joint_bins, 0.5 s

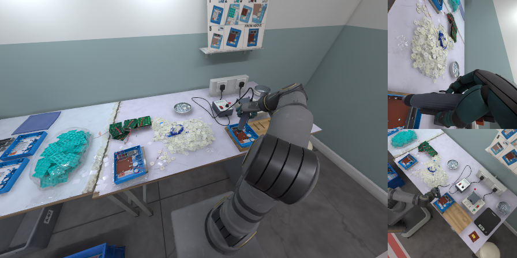R joints 76 -1 24 101 47 69 -124, 399 -234 187, 36 -28 -89, 64 77 2, 32, tips 13 14 105, 20 58 105, 5 58 105. Torso joints 339. Base. Head -17 45. Camera 17 134 573, 68 -21 -71, -29 -96 0

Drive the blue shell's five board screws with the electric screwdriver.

128 128 128 128 128 128 128 52 128 128 128 128 128 128 128 128 128 128 128 128 128 128 128
